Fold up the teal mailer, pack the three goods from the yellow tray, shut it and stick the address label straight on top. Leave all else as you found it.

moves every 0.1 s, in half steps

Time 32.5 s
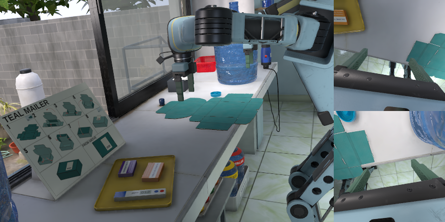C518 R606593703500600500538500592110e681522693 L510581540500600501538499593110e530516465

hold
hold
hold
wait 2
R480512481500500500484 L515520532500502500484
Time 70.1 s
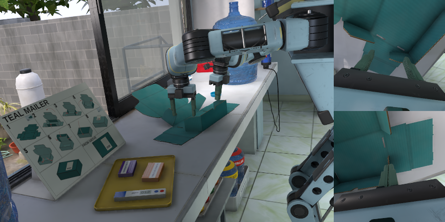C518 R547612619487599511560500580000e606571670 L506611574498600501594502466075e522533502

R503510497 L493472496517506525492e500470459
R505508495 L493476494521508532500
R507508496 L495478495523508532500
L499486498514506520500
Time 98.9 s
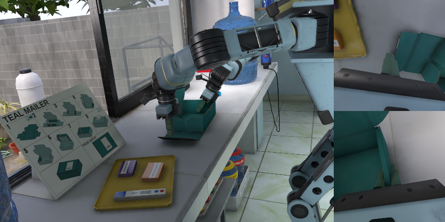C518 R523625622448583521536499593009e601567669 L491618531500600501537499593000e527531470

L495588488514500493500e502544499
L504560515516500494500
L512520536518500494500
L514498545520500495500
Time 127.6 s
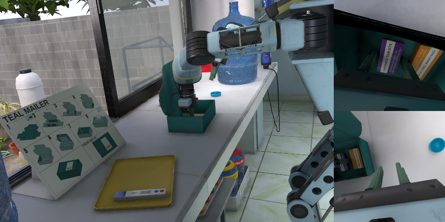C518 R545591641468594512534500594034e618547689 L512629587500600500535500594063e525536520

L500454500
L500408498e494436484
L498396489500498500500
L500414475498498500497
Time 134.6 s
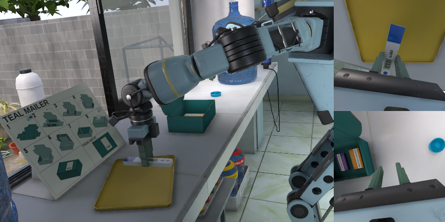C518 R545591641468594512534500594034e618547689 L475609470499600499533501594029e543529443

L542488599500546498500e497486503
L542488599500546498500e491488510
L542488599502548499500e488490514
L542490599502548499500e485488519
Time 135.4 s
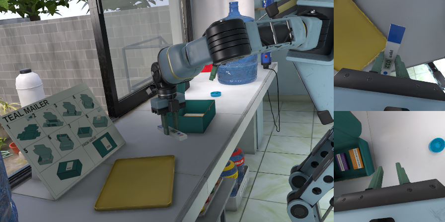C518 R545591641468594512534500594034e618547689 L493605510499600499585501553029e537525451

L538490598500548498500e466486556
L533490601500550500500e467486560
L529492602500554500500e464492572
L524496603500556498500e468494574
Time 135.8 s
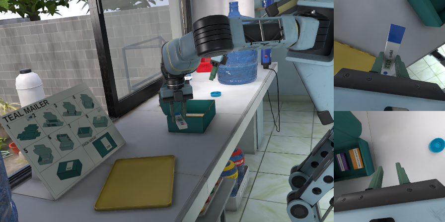C518 R545592641468594512534500594034e618547689 L502603535500600499599500511029e529522465

L521496602500554498500e470496579
L518494605502552500500e473500586
L522504604500544500500e476508589
L522502604500534500500e484502593
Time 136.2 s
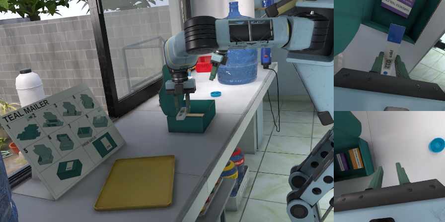C518 R545591641468594512534500594034e618547689 L506602558500600499597500475029e523523483

L524506603500524500500e489506594
L527510601502516500500e494512591
L531516600e500514595
L531514602
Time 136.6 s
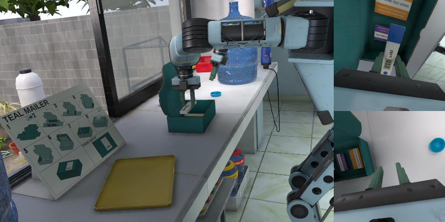C518 R545591641468594512534500594034e618547689 L512605577500600499594499466029e522525504

L531512602
L531514594500500502500
L519508558
L505502520
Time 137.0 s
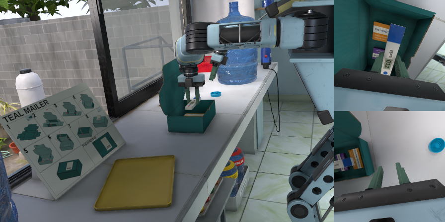C518 R545591642468594512534500594034e618547689 L519607596500600499594500466029e525529522

hold
hold
L500500498
hold
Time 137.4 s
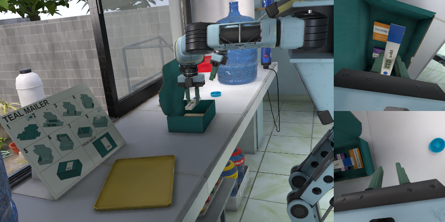C518 R545591641468594512534500594034e618547689 L519607596500600499594500466029e525529522

L500518500
L500550500e502524509
L500566500e503532511
L500560500e504532507
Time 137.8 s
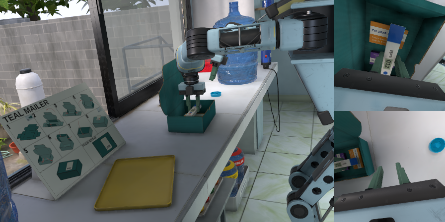C518 R545591641468594512534500594034e618547689 L518618596500600499594500466029e526533524

L500546500e505526505
L500538498e503522503
L500524500e503514505
L500510500
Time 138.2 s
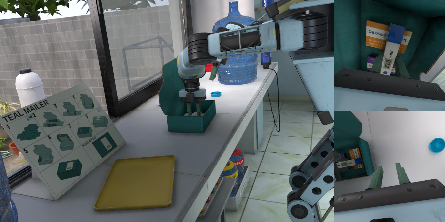C518 R545591641468594512534500594034e618547689 L519624595500600500594500466029e526538525

hold
hold
L500506500500500500514
hold
hold
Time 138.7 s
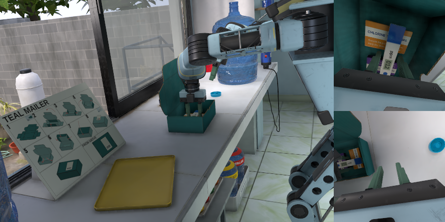C518 R545591641468594512534500594034e618547689 L519625595500600500594500466043e526539525

hold
hold
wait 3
L500498500
hold
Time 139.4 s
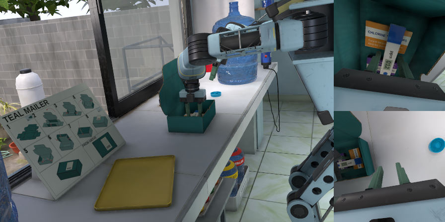C518 R545591641468594512534500594034e618547689 L519624596500600500594500466043e526538525

hold
hold
R482490500500478498500 L500454500
R462480497500456498500 L499408498
R454474495500450498500 L496388493504500499500e489434469
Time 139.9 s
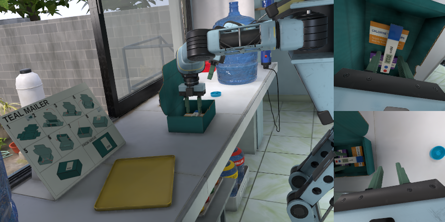C518 R541589641468594506519500598034e617546689 L518614595499600500594501466043e525533523

R456476495502450499503 L495396486507500496500e490440465
R457476498502448499500 L488396481510500494500e491446451
R457478498500448498500 L486400474512500495500e492454438
R457476498500448498500 L483400469514500493500e495456435
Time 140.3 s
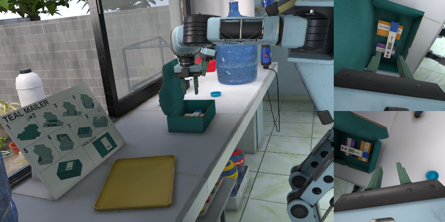C518 R533584641469595496485499599037e612543687 L516594592502600506594500466043e523521512

R458476496502448499500 L481402467516500494497
R458476496502450499500 L479400466516500494500
R458478496500450498500 L479402466516500492500
R457476498500448498500 L477404470516500492500e506472448
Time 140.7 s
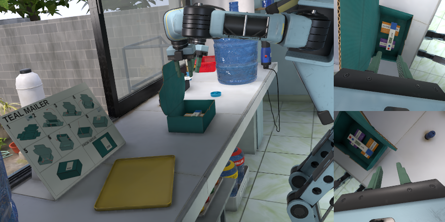C518 R522579639476596484444499583037e604540683 L512570584508598519594499466040e523514497

R459478498502448499503 L474410473514500493500
R459478500502448499500 L458428486511500497500
R459478500502448499500 L440452500507500498500
R459478500502448499500 L422478518505500497500
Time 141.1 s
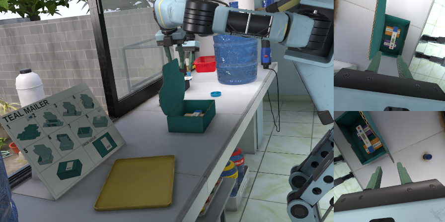C518 R514574639486596477416501555040e594537675 L502554580511595528594499466040e524510493

R461478501502454499500 L415496527
R475486500502472499500 L444504519
R494494501502490500500 Le502492517
R502500500 L500500500
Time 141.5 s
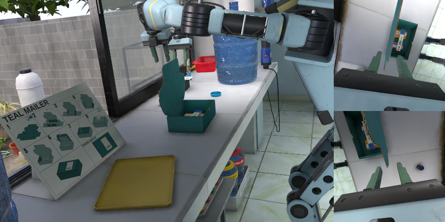C518 R508571639493597475406502534040e587533667 L490554584512595529594498466040e524511503

R502500499500500500500
hold
hold
hold
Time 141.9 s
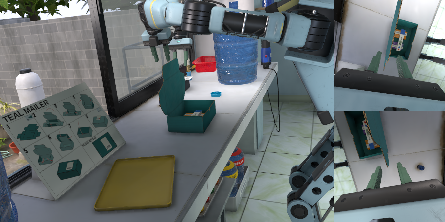C518 R509571639493597475406502534040e587534667 L491553584512595529594499466040e524511503

R503516497e505502505 L503520505
R505534495500500502500 L504542509500500502500
R505544495 L505552512
R507542496 L505550512
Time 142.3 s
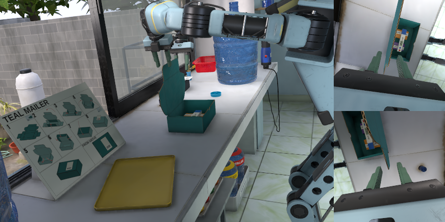C518 R509575638492597475406501534040e589536669 L491559586511595529594500466040e523514503

R508542494 L505550512
R506540493501500502500 L506546510
R503524495 L504528507
R502508499
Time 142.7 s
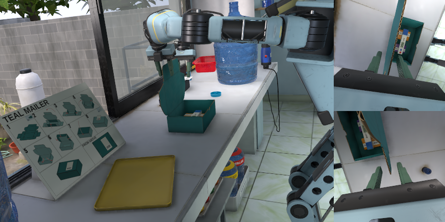C518 R511584637491597476406500534040e590541670 L493570588511595529594499466040e523519503

L500500500501500502500
R500500500500500500480 L500500500501500502479
L498500500500500500500
hold
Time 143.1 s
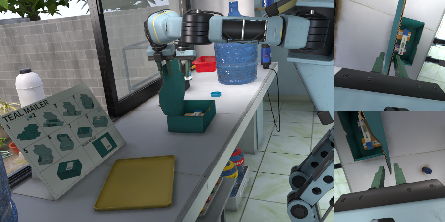C518 R511584637491597476406500534020e590541670 L493570588510595529594500466019e523519503

hold
hold
R500500500500500500480 L500500500500500500481
hold
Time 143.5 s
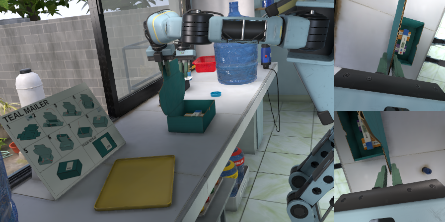C518 R511584637491597476406500534006e590541670 L492570588510595529594500466005e522519503

R500500500
L500500500
hold
hold
L500500500504500515500
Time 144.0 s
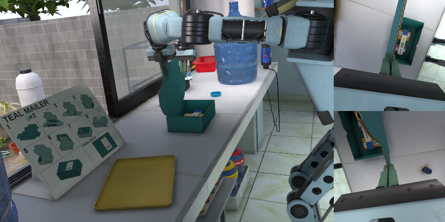C518 R511584637491597476406500534002e590541670 L493570588511595529594500465002e522519503

L502502499511500531500e502484451
L507504496515500547500
L510504494517500556500
L509506496519500556500
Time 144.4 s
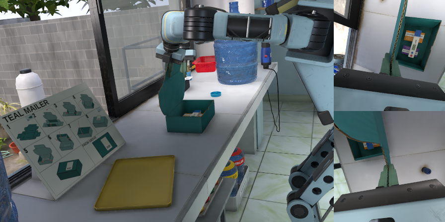C518 R511584637490597476406499534002e590541670 L494570587476588542586539468002e523516490

L507508496518500552500e509482461
L507508498517500549500
L507510498515502547500
L507510498511502538500
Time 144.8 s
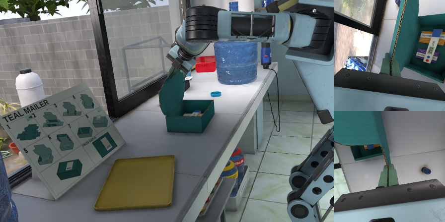C518 R511584637490597476406498534002e591540670 L496571587447567552566571476002e524515483

L502506499506502518500
L498504501497502495520
L493502502488500472500e500484510
L492500500484500457529e498490516
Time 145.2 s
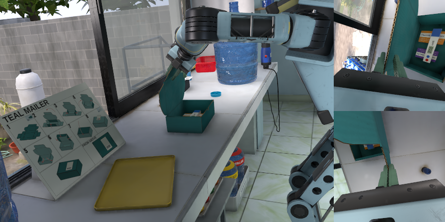C518 R510584637490597476406499534002e590540670 L496571587453573549572564473029e524516483

L482496473479498452500e500498502
L468492437475496451504e502496490
L463500415474496453500e503496488
L461510414476496455500
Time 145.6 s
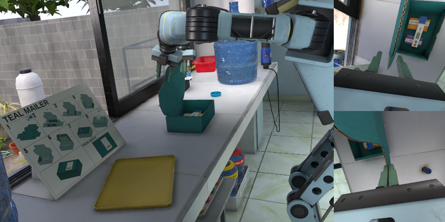C518 R511584637491597476406499535002e590541670 L488571573482593533590530467040e525515482

L469534435480498454500
L479556460487500454490
L488564481492502467500
L496566493
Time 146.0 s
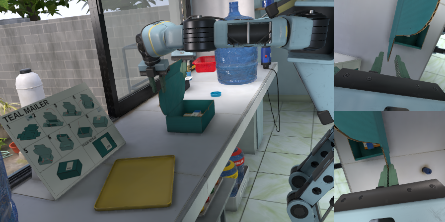C518 R511584637491597476406500534002e590540670 L484581565508597524594501465030e523523487

L500546500499500498500
L500520500
hold
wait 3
L500500500500500500485
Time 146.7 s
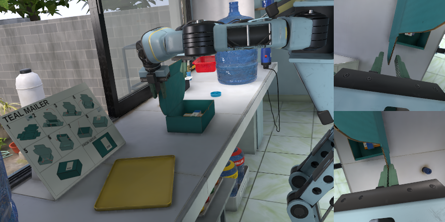C518 R511584637491597476406500534002e590540670 L484587565509597524594500465030e522526488

hold
hold
hold
L500500500500500500485
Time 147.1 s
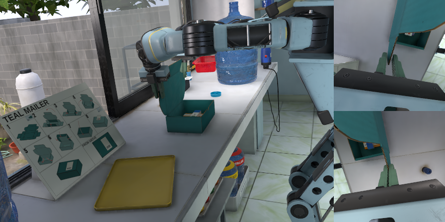C518 R511584637491597476406500534002e590540670 L484587565509597524594500465015e522526488

hold
hold
hold
hold
hold
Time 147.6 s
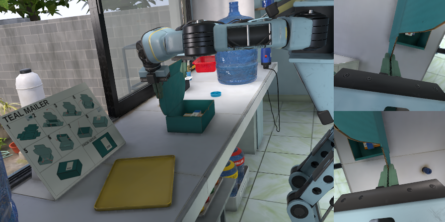C518 R511584637491597476406500534002e590540670 L484587565509597524594500465002e522526488

R507500498500516500500 L509500498500484500500e503486486
R514500493500534502500 L515500496502466500500
R522500487500548502500 L523500497502452500500
R523500483498558501500 L527500498502442500500
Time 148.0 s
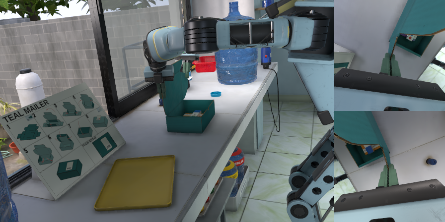C518 R514585635483597480420498559002e594542674 L487587564500597526600502493002e523523483

R522500479498564501500e521498522 L531500501502436500500
R523500475498568501500 L532500504502432500500
R520500470498568501500 L533500510502430500500e505474497
R516500469496568501500 L530502513502430500500e502472511
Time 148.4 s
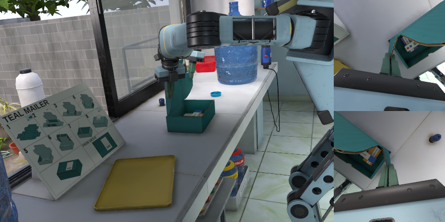C518 R518584630473596491459497591002e598541677 L494587565486596524590502543002e525519479

R512502468496568501500 L527502517501432502500
R508506465496568501500 L526506519501432502500
R502500466496568501500 L523500524504432501500
R500502465496566501500 L519502525504434501500
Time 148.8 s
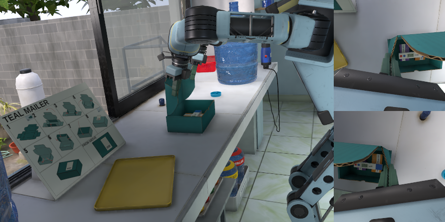C518 R520585624470595505511498599002e594543674 L499587569475595516556501583002e524516485

R497502468496560501500 L514502526503440503500e495492546
R496502472496552501500 L513502524503448503500e497488547
R500502482499530506500 L511502515504468507500e499490529
R507506487502508511500 L511508505505490514500e500500502
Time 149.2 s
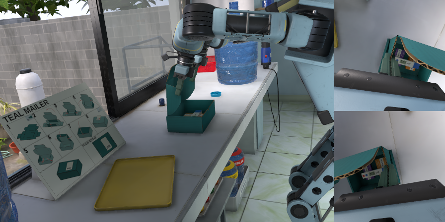C518 R520586620468594515542500591002e589544668 L502588572468594510527499596002e523514493

R519516488507500522500 L519516496508500527500e500504492
R530524485512498536500 L529524491511502540500
R537532482514496543500e526528521 L533532490513504546500
R535538484514496543500e521534513 L531538491515504549500
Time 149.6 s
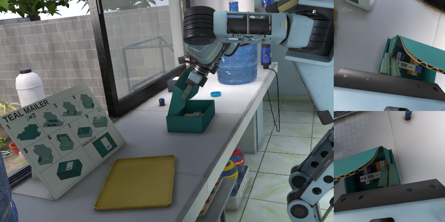C518 R525590618447582523542502591002e594548672 L507592570446583517528498596002e523516491

R530542485516498545500e518544502 L529542493515502549500
R528544486516498545500e516550494 L526544494515502547500
R524546487516496545500e515554489 L522546495515502547500
R519544488515496541500e512552484 L519546496514502545500e501602529
